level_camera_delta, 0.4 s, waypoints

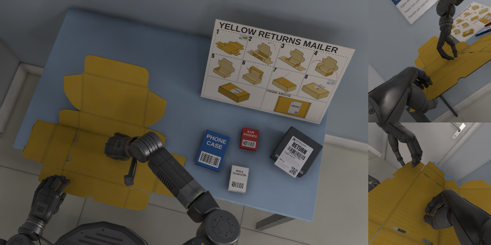R -203 1275 314, 0 100 0, -95 0 32, 4, tips 15 37 125, 21 56 125, 4 56 125, -12 57 122, -28 59 110. L -377 1283 210, 19 79 58, -26 61 -75, 37, tips 15 -21 125, 21 -72 125, 4 -73 125, -12 -73 122, -28 -75 110. Base. Camera 2082, 1 95 32, 100 -1 0

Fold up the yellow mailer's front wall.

R502501501500501500509t500493500i500508501m500508500r500506500l500506500 L500501495501506500499t500500500i500500500m500501499l500500500 B500500500
